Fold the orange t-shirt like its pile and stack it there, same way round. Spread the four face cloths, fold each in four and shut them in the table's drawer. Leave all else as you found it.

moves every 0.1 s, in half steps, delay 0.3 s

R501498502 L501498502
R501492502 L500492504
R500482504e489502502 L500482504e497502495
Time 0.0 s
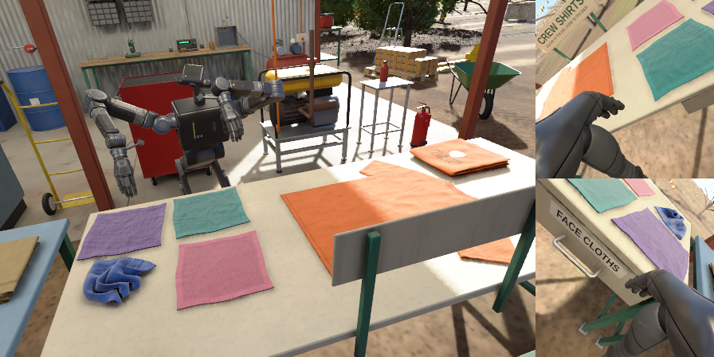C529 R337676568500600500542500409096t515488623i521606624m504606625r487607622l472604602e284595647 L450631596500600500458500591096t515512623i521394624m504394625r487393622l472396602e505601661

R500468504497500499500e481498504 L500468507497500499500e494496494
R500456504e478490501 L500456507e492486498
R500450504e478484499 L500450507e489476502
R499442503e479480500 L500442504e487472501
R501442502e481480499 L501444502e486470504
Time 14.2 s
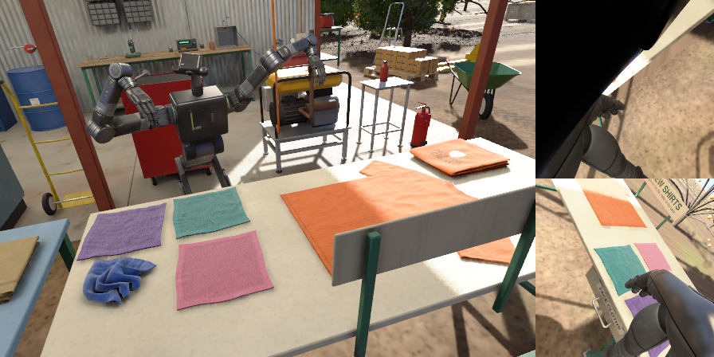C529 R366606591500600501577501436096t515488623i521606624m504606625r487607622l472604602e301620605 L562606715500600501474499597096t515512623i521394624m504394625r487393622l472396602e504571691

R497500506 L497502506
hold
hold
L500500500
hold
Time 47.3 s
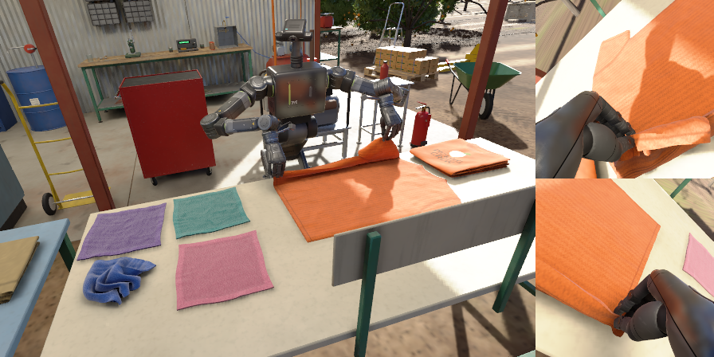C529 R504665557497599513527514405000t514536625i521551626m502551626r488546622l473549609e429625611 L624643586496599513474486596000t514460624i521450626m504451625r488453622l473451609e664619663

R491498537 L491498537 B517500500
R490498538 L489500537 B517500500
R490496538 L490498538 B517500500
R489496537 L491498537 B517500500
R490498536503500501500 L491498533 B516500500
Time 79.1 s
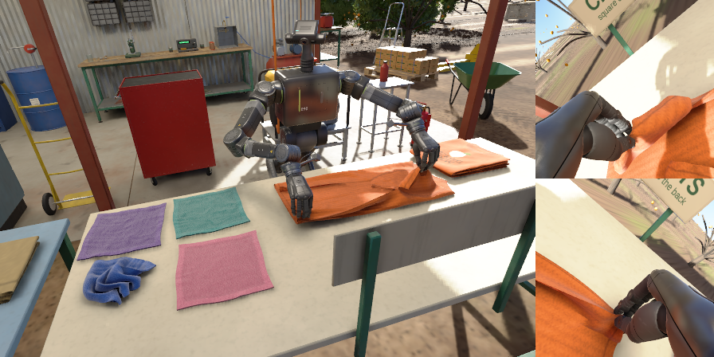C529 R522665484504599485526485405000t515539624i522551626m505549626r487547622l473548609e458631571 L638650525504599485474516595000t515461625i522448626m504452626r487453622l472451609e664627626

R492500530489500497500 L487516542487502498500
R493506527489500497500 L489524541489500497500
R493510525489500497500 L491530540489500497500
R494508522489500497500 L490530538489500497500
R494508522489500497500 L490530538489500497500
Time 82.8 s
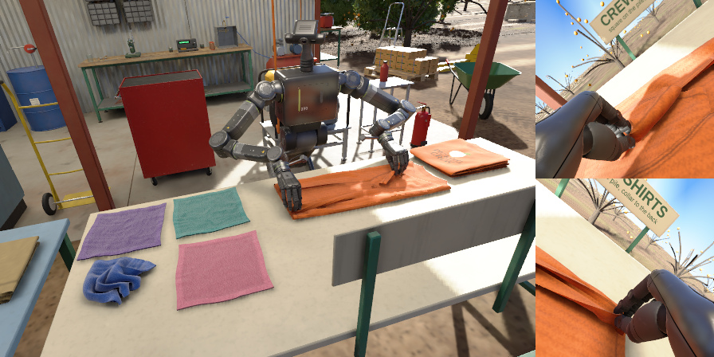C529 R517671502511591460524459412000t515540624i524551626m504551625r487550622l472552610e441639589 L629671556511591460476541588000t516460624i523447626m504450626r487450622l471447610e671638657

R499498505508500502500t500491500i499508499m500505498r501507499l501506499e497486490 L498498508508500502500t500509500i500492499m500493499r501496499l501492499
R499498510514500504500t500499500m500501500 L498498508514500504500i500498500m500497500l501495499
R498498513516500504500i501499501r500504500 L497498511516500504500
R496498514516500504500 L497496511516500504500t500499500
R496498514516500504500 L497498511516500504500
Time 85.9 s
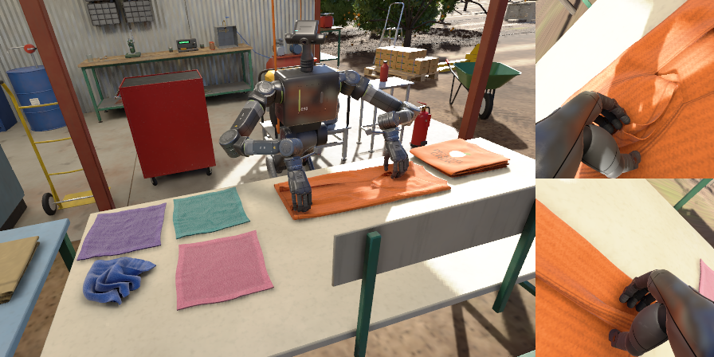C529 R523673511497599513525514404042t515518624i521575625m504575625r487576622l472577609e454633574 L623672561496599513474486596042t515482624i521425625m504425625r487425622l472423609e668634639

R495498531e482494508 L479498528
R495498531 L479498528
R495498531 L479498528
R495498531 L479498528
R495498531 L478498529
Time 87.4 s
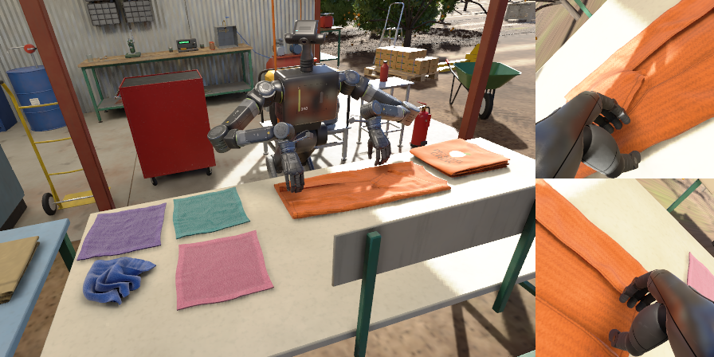C529 R519662533498600507525508404042t515518624i521575625m504575625r487576622l472577609e441628582 L611661576498600508474492596042t515482624i521425625m504425625r487425622l472423609e668634639

R494436529492500498500 L499438503492500498500
R495458519495500499500 L500458504495500499500
hold
hold
hold
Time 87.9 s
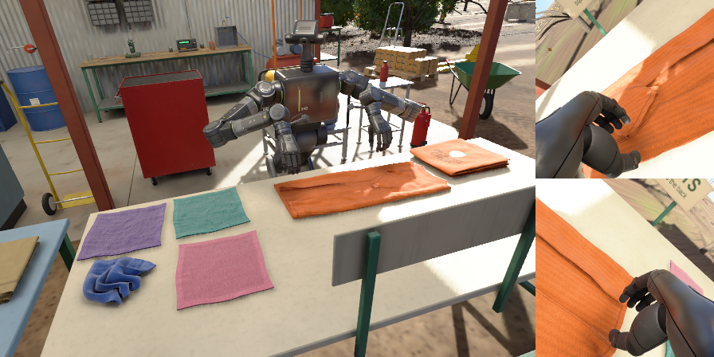C529 R517648539500600500525500403042t515518624i521575625m504575625r487576622l472577609e438624582 L611647576500600500474500597042t515482624i521425625m504425625r487425622l472423609e669630636

L500498500
R501498502 L500498500
R503498501
hold
hold
hold
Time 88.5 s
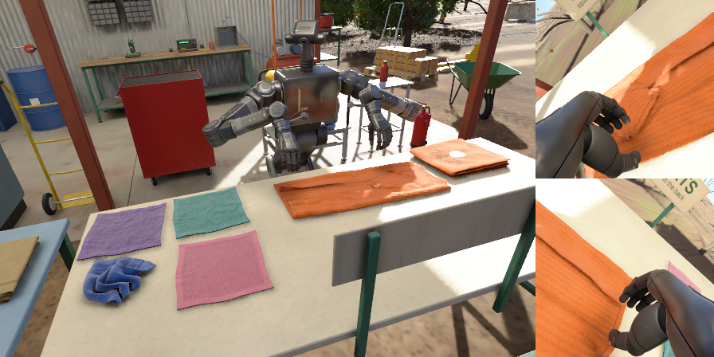C529 R517647539500600500525500403042t515518624i521575625m504575625r487576622l472577609e438623582 L611646576500600500474500597042t515482624i521425625m504425625r487425622l472423609e669629635

B501497500
B502488500
B504476500
B507463501
B509452501
B510444501
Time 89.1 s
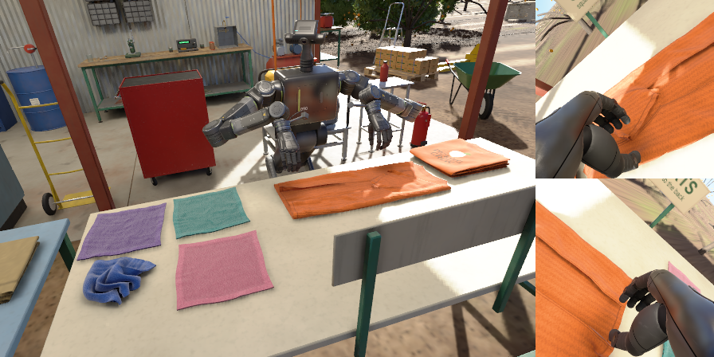C529 R516646538499600500526500403042t515518624i521575625m504575625r487576622l472577609e434623580 L609647575499600500474500597042t515482624i521425625m504425625r487425622l472423609e664629633

R497500499 B511440500
B511438501
B510441501
B510446501
B509453500
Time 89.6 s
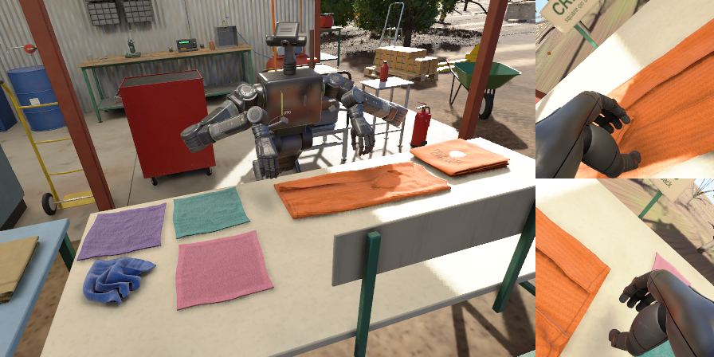C529 R493647527500600500526500403042t515518624i521575625m504575625r487576622l472577609e413623570 L586646564500600500474500597042t515482624i521425625m504425625r487425622l472423609e644629623

B507464500
B504475500
B502488500
hold
hold
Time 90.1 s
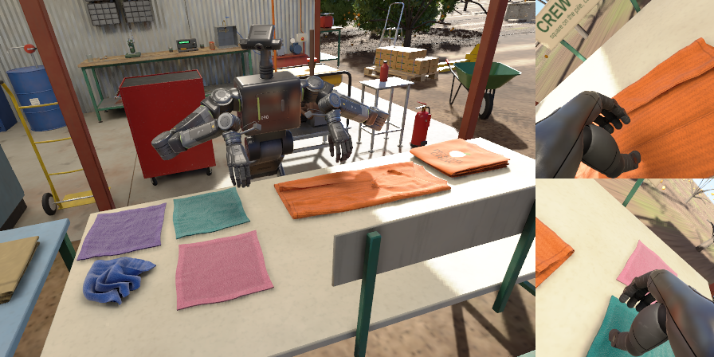C529 R467647514500600500526500403042t515518624i521575625m504575625r487576622l472577609e387623557 L560646552500600500474500596042t515482624i521425625m504425625r487425622l472423609e618629612

hold
hold
hold
hold
hold
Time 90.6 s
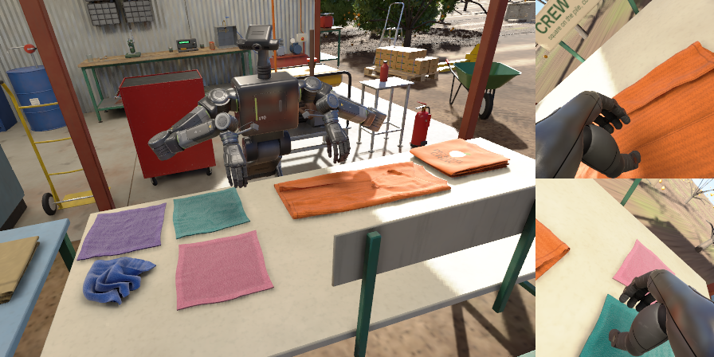C529 R466647514500600500526500403042t515518624i521575625m504575625r487576622l472577609e386623557 L560647552500600500474500596042t515482624i521425625m504425625r487425622l472423609e617629611

hold
R514502513500486500500t500498500i500502500m500502500r500502500l500502500 L488502486500514500500t500502500i500498500m500498500r500498500l500498500
R527506523500470500500t500497500i500503500m500503500r500503500l500503500 L476506470500530500500t500503500i500497500m500497500r500496500l500497500
R536508530500462500500 L468510461500538500500
R536508530500462500500 L468510461500538500500
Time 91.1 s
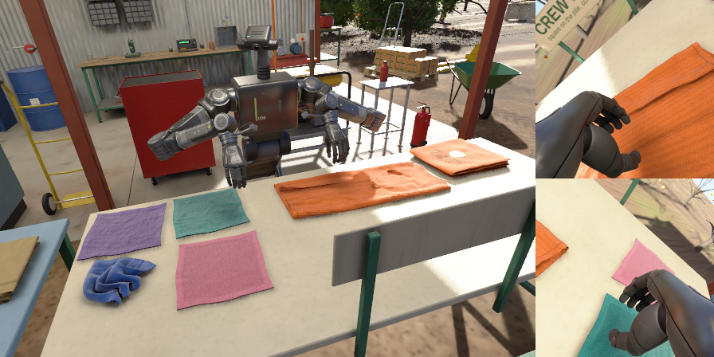C529 R466647514500600500526500404042t515518624i521575625m504575625r487576622l472577609e386623557 L559647551500600500474500597042t515482624i521425625m504425625r487425622l472423609e616629610

R536508530500462500500 L466508462498538501500
R536508530500462500500 L465508460498538501500
R536508530499462498500 L466508462498538501500
R536508530499462498500 L468508461500538500500
R536508530500462500500 L468508461498538501500
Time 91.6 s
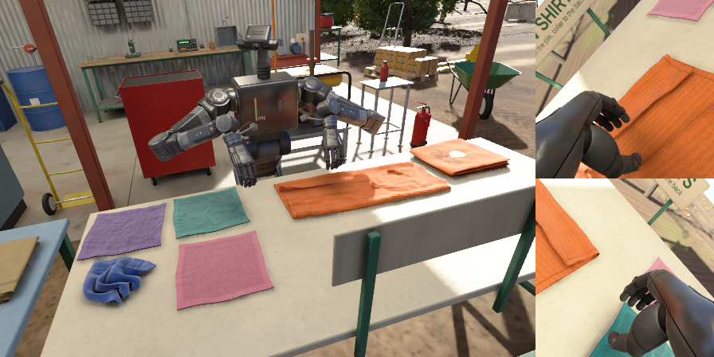C529 R474649521500600500555500417047t515516624i521578625m504578626r487578622l472580610e387625557 L551649542500600500506500600047t515484624i521422625m504422625r487421622l472420609e613631606

R536508530500462500500 L468508461498538501500
R536508530500462500500 L466510462498538501500
R536508530502462499500 L466508462500538500500
R536508530502462499500 L466508462500538500500
R536510530500462500500 L468508461498538501500
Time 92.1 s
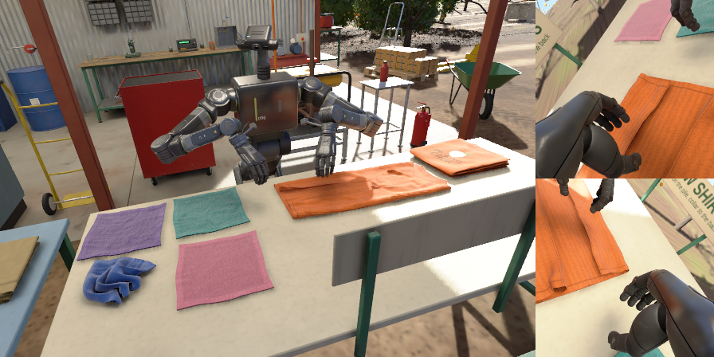C529 R482652528500600500577500436047t515516624i521578625m504578626r487578622l472580610e389627556 L544651532500600500534500594047t515485624i521422625m504422625r487421622l472420609e610631601

R536510530500462500500 L468510461498538501500
R536508530500464500500 L469508462498536501500
R536506530500462500500 L466506462499538498500
R536508530499462498500 L466508462499538498500
R534508531499462498500 L466508462498538501500
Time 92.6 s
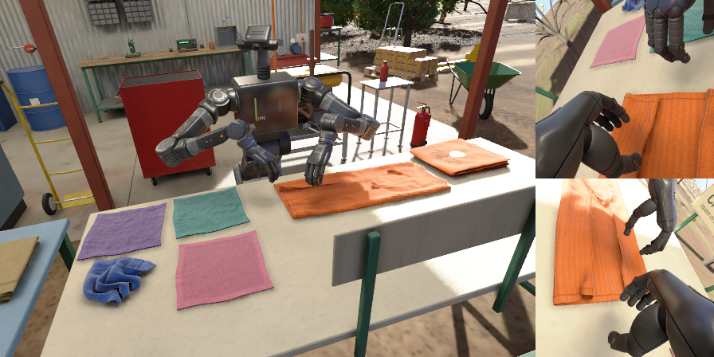C529 R491654535500600500594500465047t515516624i521578625m504578626r487578622l472580610e395630553 L536654522500600500563500578047t515485624i521422625m504422625r487421622l472420609e603631593

R534510531500464500500 L468508461498538501500
R537508532500462500500 L468508461500538500500
R536508530500462500500 L468508461500538500500
R536508530500462500500 L466510462500538500500
R533506529500466500500 L470508464497536499500
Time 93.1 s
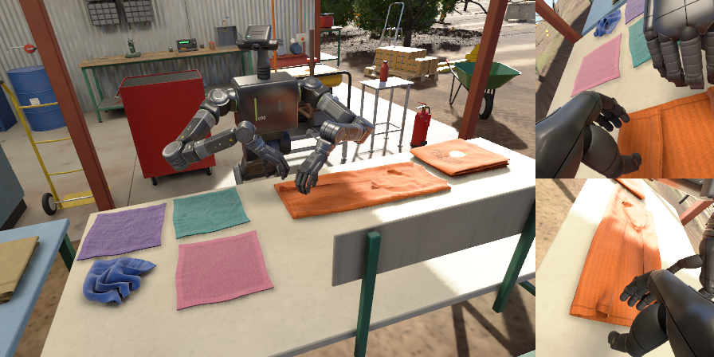C529 R501657542500600500600500499047t515516624i521578625m504578626r487578622l472580610e404633548 L527657511500600500586500550047t515485624i521422625m504422625r487421622l472420609e590629580

R524504521500476500500 L480504477497524499500
hold
hold
hold
hold
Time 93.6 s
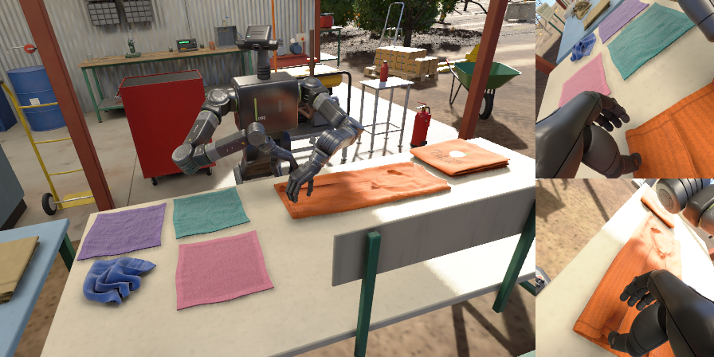C529 R508659548500600500597500526047t515516624i521578625m504578626r487578622l472580610e412635545 L520659502500600500597500526047t515485624i521422625m504422625r487421622l472420609e579626572

R499524505 L499524503
R499550510501500497500 L499550505499500503500
R497566515 L498566508
R499562514501500497500 L500560507499500503500e501528513
R499546510 L499546505e501518509
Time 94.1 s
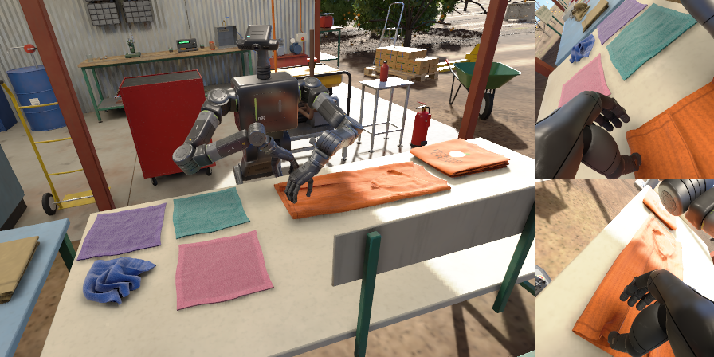C529 R508662549500600500597500526047t515516624i521578625m504578626r487578622l472580610e411637547 L520662503500600500597500526047t515485624i521422625m504422625r487421622l472420609e579629573

R500532507e493508508 L500532504e499512505
R501518502 L501518502
R501516502 L501516502
R501510502
L501508502
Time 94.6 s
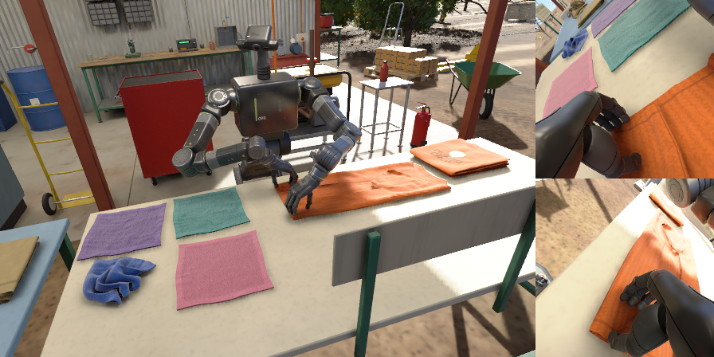C529 R507674551502600501597498526047t515516624i521578625m504578626r487578622l472580609e409641551 L519674503499600500597501526047t515485624i521422625m504422625r487421622l472420609e579633575

hold
Lm501499500r500501499
hold
R501508502t500506500i500495500m500495500r500495500l501496500 Lt500494500i500505500m500504500r500505500l500504500
R504508502 L505506504t500495500
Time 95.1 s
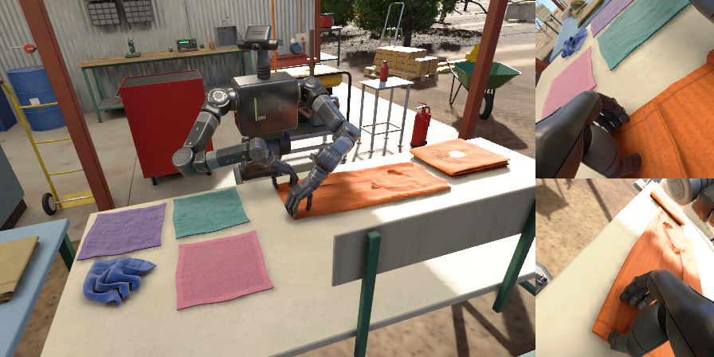C529 R507675551501600500597499526048t515515624i521578625m504578625r487578622l472580610e409641551 L519675503499600499597502526048t515485624i521422625m504422625r487422621l472420609e578634575

Ri500495500m500495500r500495500 L506506503i500505500r500505500l500504500
R506508503i500495500m500495500r500495500l500496500 L509508504t500496500i500505500m500504501r500505500l500504500
R506508503t500505500i500495500m500495500r500495500 Lt500496500i500505500m500504501r500505500l500504500
R506508503i500495500m500495500r500495500l500497500 L509508504t500496500i500505500m500504500r500505500l500505500
R506508503i500495500m500495500r500495500l500496500 L509508504t500496500i500506500m500505500r500505500l500505500
R506508503t501505500i500494500m500495500r500495500l500496500 L509508504t500496500i500506500m500505500r500505500l500505500
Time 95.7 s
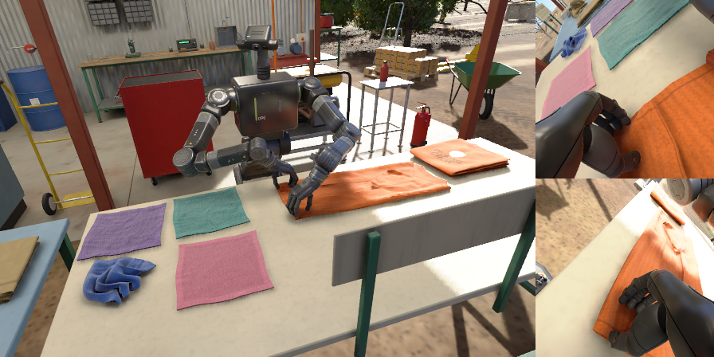C529 R508675551501600500597499526039t515517624i521571625m504571625r487571622l473574609e410642550 L520675504499600499597502526037t515481624i521429626m504428625r487429622l472426609e579634576

R506508503t501506500i500494500m500495500r500495500l500496500 L509508504t500496501i500506500r500505500l500505500
Ri500494500m500495500r500495500l500495500 L509508504t500496500i500506499m500504500r500505500l500506500
R505508501t501507500i500494500m500495500r500495500l500495500 L509508504t500495500i500506499m500504500r500505500l500506500
R506508503i500493500m500495500r500495500l500495500 L509508504t500495500i500506500m500504500r500505500l501506500
R506508503t500507500i500493500m500495500r500495500l500494500 L509508504m500504500r500505500l501506500
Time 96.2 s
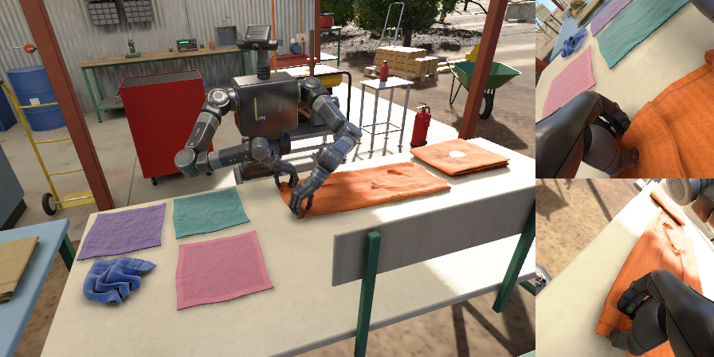C529 R510675552501600500597499526029t514519625i521564626m504564625r487563622l472568610e411642550 L522675504499600499597502526025t515475625i521437626m504434625r487437622l472434609e580634576

R506508503t500507500i500493499m500495500r500495500l500494500 L509508504t500495500i500504500m500504500r500505500l500506500
Rt500508500i500492499m500495500r500495500l500494500 L509508504t500495500i500506500m500504500r500505500l500506500
R504508502t501508500i500492499m500494500r500495500l500494500 L509508504t500495500i500506500m500505500r500505500l500506500
R506508503t501503499m500494499r500494500l500494500 L509508504t500495500i500507499m500505500r500506500l500506500
Ri499493498m500494499r500494500l500494500 L509508504t500494500i499509498m500505500r500506500l500506500
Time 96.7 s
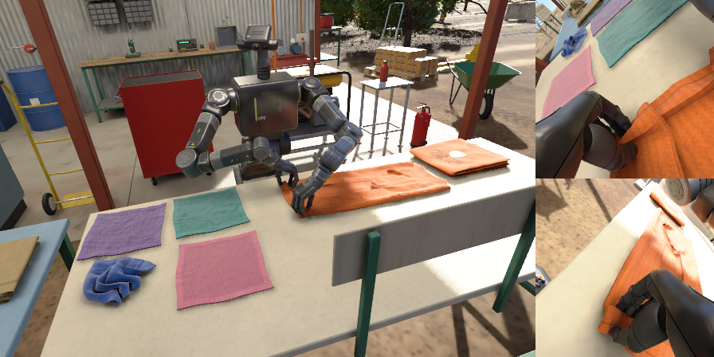C529 R511675552501600500597499526018t514524625i521556626m504557626r487556622l472560610e413642550 L523675504499600499597502526015t515470624i521442626m504439625r487443622l472443610e581634577

R505508504m500494499r500495500l500494500 L509510504t500493500m500505500r500506500
R504508502m500495500l501495499 Lt500498500i499503499m500506500
Rt502514498i499495498m501499499 Lt500498499m500506499
Rt504532490i499487494m501495496 Lm500507499
Rt506546481i498479489m501491494 Lt501485496i500508497m500503498
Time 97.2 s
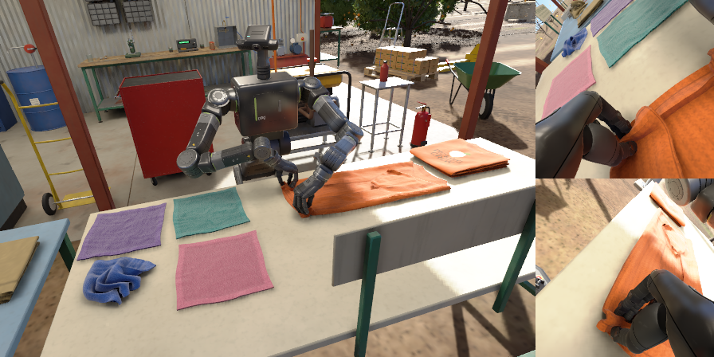C529 R512675552501600500597499526011t514523625i521548625m504550625r487548622l472551610e414642549 L524675505498600499597502526007t515467626i521447626m504443626r487451622l472451610e581634577

Rt506544478i499477487m501490494 Lt503468488i499516493m501506496
L508510502t506454477i498523488m501510493
Rt507543477i498475486m502488494 Lt507452473i498525487m501511494
hold
Rm502487494 Lt507455474
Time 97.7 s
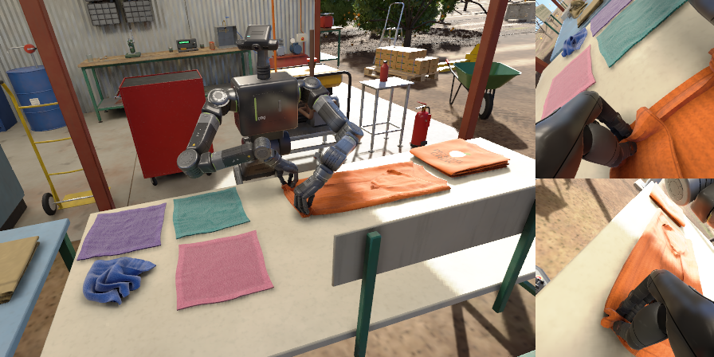C529 R513675552502600500597498526002t515532624i520549625m502548624r487548622l473549609e414643549 L524675505498600499597502526002t514466625i519450625m504448624r487453622l472451610e582634577

R499504503 L504506502
R500498504501500502500 L505500504
R500490504499500503500t506543477m500487493 L506492503
R503482505499500503500 L509486504
R505478504499500503500t506544477m500486492 L507480505
